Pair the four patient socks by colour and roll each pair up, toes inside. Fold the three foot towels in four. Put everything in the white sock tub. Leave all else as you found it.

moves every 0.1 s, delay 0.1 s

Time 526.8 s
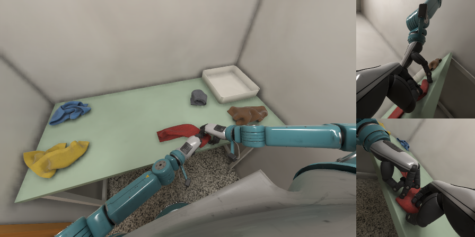C552 R534634326487598512429482568029t515525624i521569625m504569625e621561285 L525633321547571553453571447000t521456580i519462620m506456575e435607239 E478552

Rt500499501 L490486494i499493503
L488487495
L486487496500499500500
Ri500500499 L484489496500498500500
Ri499501499 L482490496500498500500
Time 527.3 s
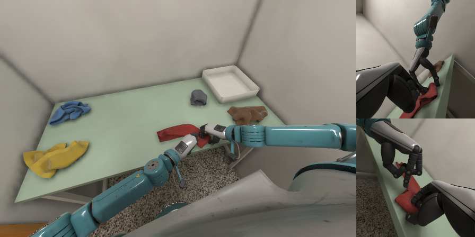C552 R534634326487598512429482568028t515525625i522568626m504569625e621561285 L520626319547571553453571447000t521456580i518455624m506456575e425604241 E478552

Rt500498500 L481492496500498500500
L480494496500497500500
L482496497500497500500
L486498498500497500500
L490499499
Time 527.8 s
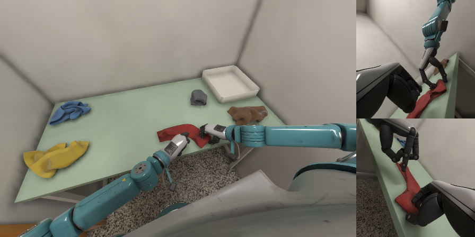C552 R534634326487598512429482568029t515525625i521569625m504569625e621561285 L510622317545571555455571445000t521456580i518455624m506456575e417602237 E478552

hold
Rt500498500 L499499500
hold
L500500500
Rt500499500m500498500
Rt500504500i500496500m500495500
